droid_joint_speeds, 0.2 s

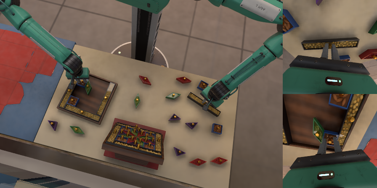R joints 73 39 -112 106 -114 64 -127, 475 -173 48, 0 -1 -100, 39 -92 0, 24. L joints 68 87 -115 111 67 -48 5, 340 518 44, 0 0 -100, -48 -88 0, 11. Torso joints 788. Base. Camera 806 247 1139, -33 -7 -94, -35 93 5

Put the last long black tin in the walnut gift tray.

[0.08, 0.06, 0.03, 0.11, 0.05, 0.07, 0.01, 0.78, 0.14, 0.25, 0.20, 0.27, 0.11, -0.34, -0.12, 1.00, 0.000, 0.000, 0.000, 0.00]
